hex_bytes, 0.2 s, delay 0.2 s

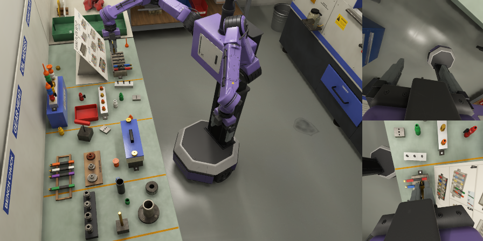R -325 1156 1489, 7 97 -25, -96 0 -29, 11. L 245 1106 876, 0 100 0, -55 0 83, 94. Base. Camera 1351, 4 76 64, 100 -6 0

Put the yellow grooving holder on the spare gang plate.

7457427F28DB8034CBFEB800800800800800800000800800800
